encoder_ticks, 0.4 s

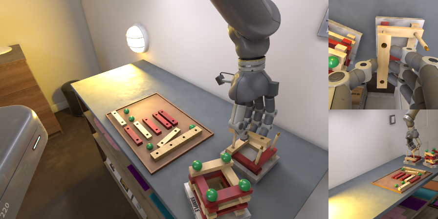R joints -29 47 -14 89 -17 53 -18, 654 142 153, 6 -21 -98, 91 42 -4, 17, tips 0 -21 176, 30 19 178, 0 19 178, -30 19 178. Torso joints 848. Base. Camera 366 -195 531, 12 79 -60, 98 -20 -6
1719,2583,1889,3060,1850,2656,1847,17,0,-21,176,30,19,178,0,19,178,-30,19,178,848,0,0,2048

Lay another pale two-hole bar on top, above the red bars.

1731,2585,1894,3058,1853,2658,1835,3,0,-10,172,30,12,176,0,13,177,-30,12,176,848,0,0,2048
